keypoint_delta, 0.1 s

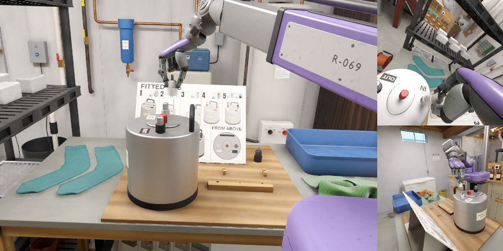R -44 158 842, 1 100 -1, -93 1 37, 16, tips 15 30 122, 24 61 123, 7 61 123, -8 29 64, -17 31 56. Base. Camera 490, 1 32 95, 100 -3 0

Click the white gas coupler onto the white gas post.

R485519504484501507512501496t501518494i498493498m498488495r500500499l501500502 B500500500
